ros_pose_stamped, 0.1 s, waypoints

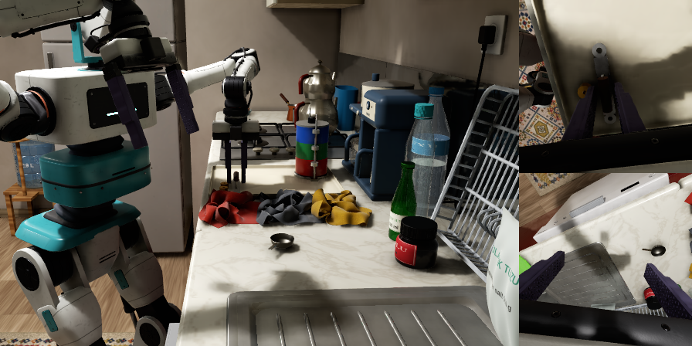R 508 -240 270, 38 0 -93, 0 100 0, 128. L 349 224 35, 0 0 -100, 84 55 0, 29. Base. Camera 1061 -867 446, -48 83 -29, 86 50 0
right_pose: {position: {x: 0.5080, y: -0.2405, z: 0.2697}, orientation: {x: -0.002, y: 0.982, z: 0.000, w: 0.191}}
right_gripper: {position: 0.1280}
left_pose: {position: {x: 0.3493, y: 0.2244, z: 0.0355}, orientation: {x: 0.476, y: 0.879, z: -0.001, w: 0.001}}
left_gripper: {position: 0.0288}
base: {forward: 0.0000, left: 0.0000, turn_left: 0.000}

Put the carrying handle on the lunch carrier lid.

right_pose: {position: {x: 0.5080, y: -0.2405, z: 0.2698}, orientation: {x: -0.001, y: 0.982, z: 0.000, w: 0.186}}
left_pose: {position: {x: 0.3492, y: 0.2245, z: 0.0360}, orientation: {x: 0.473, y: 0.881, z: 0.002, w: 0.000}}
left_gripper: {position: 0.0000}
base: {forward: -0.0005, left: 0.0000, turn_left: 0.000}
